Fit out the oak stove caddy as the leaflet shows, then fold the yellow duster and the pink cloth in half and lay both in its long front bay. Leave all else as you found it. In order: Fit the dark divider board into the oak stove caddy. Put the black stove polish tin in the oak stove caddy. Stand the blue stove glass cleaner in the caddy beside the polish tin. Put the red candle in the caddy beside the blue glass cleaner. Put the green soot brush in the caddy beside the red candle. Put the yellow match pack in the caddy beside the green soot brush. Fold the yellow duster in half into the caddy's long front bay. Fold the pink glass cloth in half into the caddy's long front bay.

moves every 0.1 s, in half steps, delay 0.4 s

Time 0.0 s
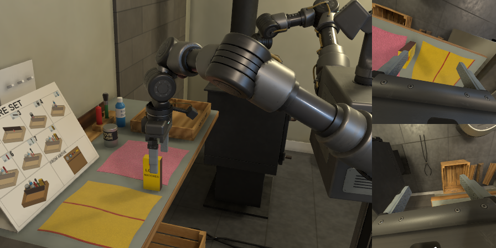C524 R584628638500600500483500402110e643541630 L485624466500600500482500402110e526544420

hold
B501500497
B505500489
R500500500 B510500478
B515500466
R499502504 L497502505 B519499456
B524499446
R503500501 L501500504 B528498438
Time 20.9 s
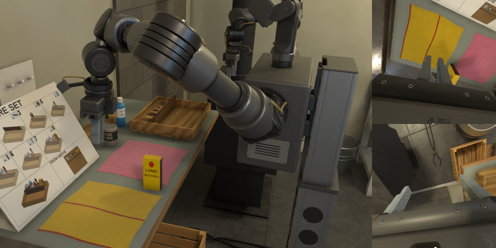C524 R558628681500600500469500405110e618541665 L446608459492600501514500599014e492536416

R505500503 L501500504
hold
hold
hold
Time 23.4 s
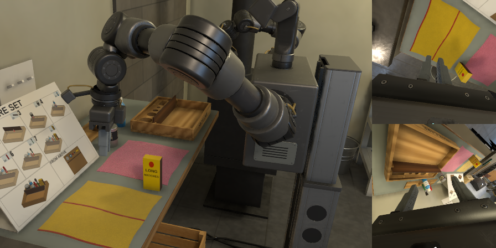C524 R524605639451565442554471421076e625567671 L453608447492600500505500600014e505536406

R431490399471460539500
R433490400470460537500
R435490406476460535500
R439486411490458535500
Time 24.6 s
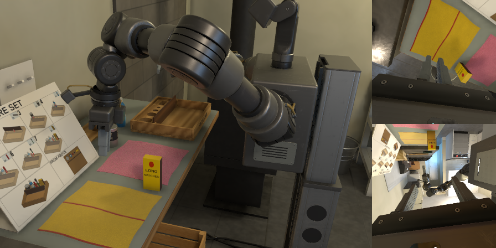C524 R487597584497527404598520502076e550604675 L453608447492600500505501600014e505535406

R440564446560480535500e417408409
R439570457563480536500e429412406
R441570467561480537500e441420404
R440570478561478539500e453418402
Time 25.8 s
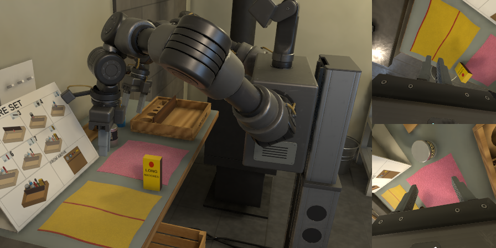C524 R451629559474596487549525583076e504555618 L453608447492600500505501600014e505535406

R478508497521488514500
R489504499
R497502499503498503500
hold
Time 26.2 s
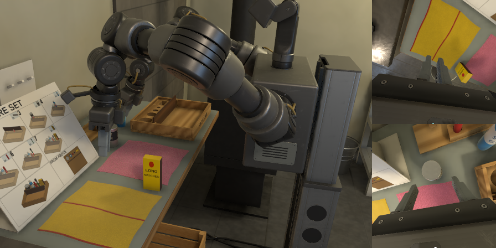C524 R442633559457590510532505595076e501552603 L453608446492600500505500600014e505535406

hold
R500500500
R498506501498500501491
R493516504
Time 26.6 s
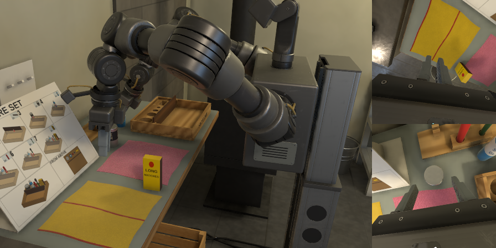C524 R440634558452587514528500596076e500552598 L453608447492600500505500600014e505535406

R485530507
R478542509
R473550509
R472552509
R475546508
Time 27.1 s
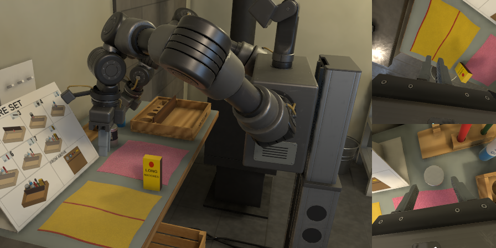C524 R439635559452587514528500596067e500553598 L453608446492600500505500600014e505536406

R481536506
R489522504
hold
R498502501
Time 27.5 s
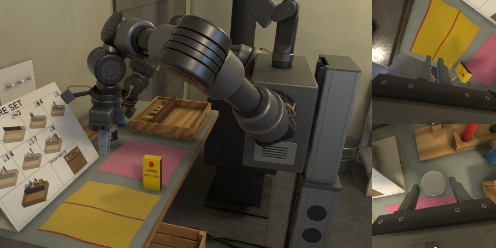C524 R434645561452587514528500596067e497559598 L453608446492600500505500600014e505536406

hold
R500500500500500500460
R502500499500500500460
R500500500500500500460
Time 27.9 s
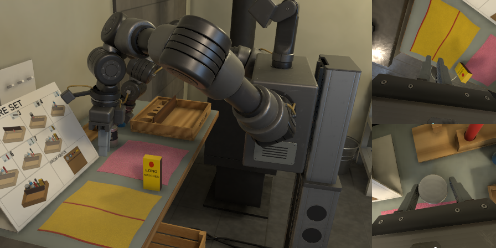C524 R431649561452587514528500596067e496564598 L453608447492600500505500600014e505536406

R500498500500500500460
R501498502500500500490
R500498500500500500490
R500498500500500500490
hold
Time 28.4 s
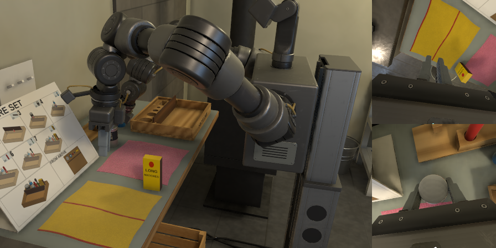C524 R432649561452587514528500596053e496564597 L453608447492600500505500600014e505536406

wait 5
R503498501
hold
hold
hold
R500486500
R503472501
R513454513
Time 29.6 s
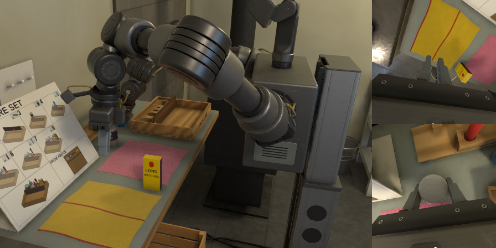C524 R432649561452587514528500596053e496564598 L453608447492600500505500600014e505535406

R526446527
R541438548e531446555
R555442564e540442569
R565446575
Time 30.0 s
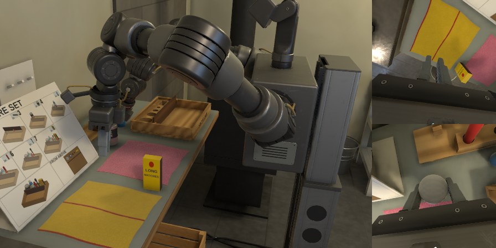C524 R432646561452587514528500596053e496562598 L453608447492600500505500600014e505535406

R568452579
R568462583
R567472587
R566488590
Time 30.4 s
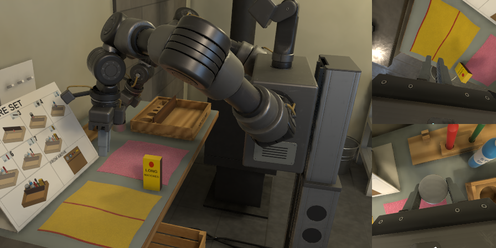C524 R440635571452587514528500596053e501553607 L453608447492600500505500600014e505536406

R560502585
R548522568500502500500e537510566
R532538546e518518542
R516544522
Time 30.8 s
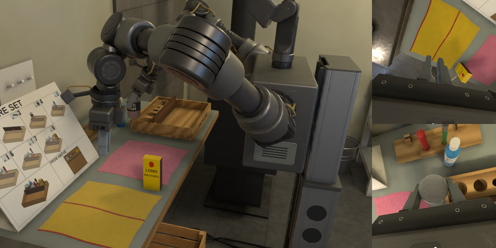C524 R452628587452587514528500596053e511546625 L453608446492600500505500600014e505536406

R506536506
R502520499
hold
hold
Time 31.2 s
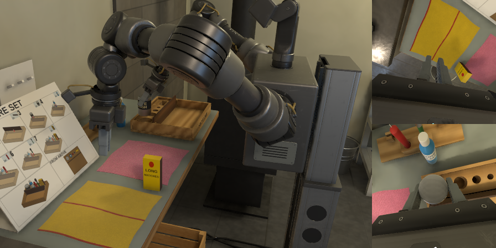C524 R461634600452587514529501596053e518549639 L453608447492600500505501600014e505536406

hold
hold
R498502501
R499506503500498500500
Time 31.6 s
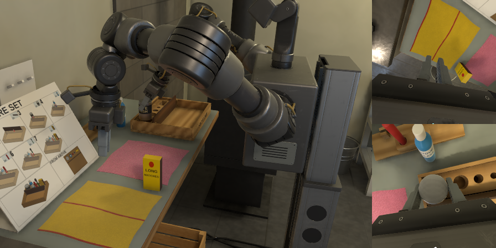C524 R461637599452587514529500596053e517551639 L453608447492600500505500600014e505536406

R501510502
R501512502
R501512502
R500512500
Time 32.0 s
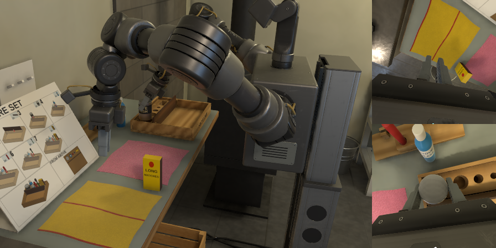C524 R461637599452587514529500596053e517551639 L453608447492600500505500600014e505535406

R502510499
R502510499
R502510499
R500512500
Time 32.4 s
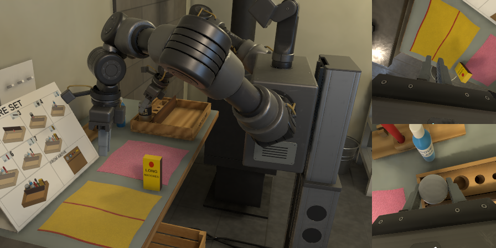C524 R461640600452587513528500596053e516553640 L453608447492600500505500600014e505535406

R500512500
R500512500
R500510500
R502510499
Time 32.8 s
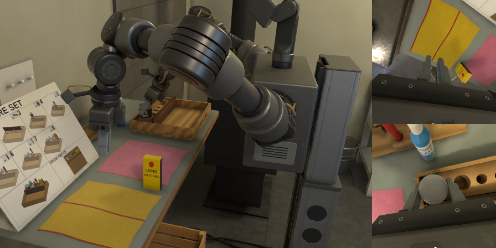C524 R461642600452587513528500596053e516554640 L453608447492600500505500600014e505535406

R502512499
R502510499
hold
hold
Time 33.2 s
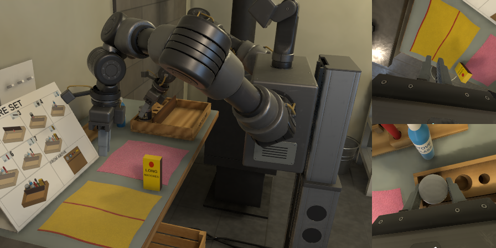C524 R461645600452587513528500596053e515557640 L453608447492600500505500600014e505535406

R500498500500500500510
R500500500500500500509
hold
hold
hold
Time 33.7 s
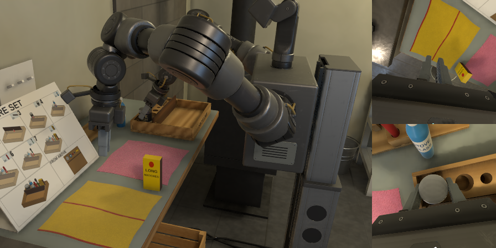C524 R461646600452587513528500596053e514558640 L453608447492600500505500600014e505535406

R506490498
R511478496
R521460493
R530444490e523450492
R525438492501500497500
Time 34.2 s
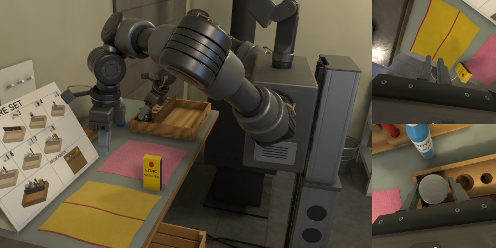C524 R461646600452587513528500596062e514558640 L453608447492600500505500600014e505535406

R506442498
R469458508498500494500
R428472518497502492500
R403484526497502491500
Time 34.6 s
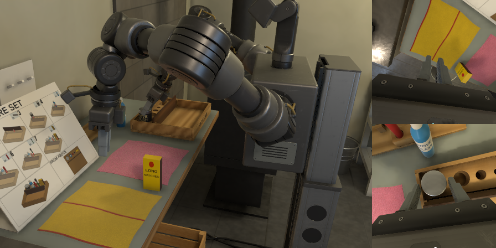C524 R464639599452587513528501596062e517552640 L453608447492600500505500600014e505535406

R395486526497500491500e475510475
R410486521
R437488514499500496500
R467494509
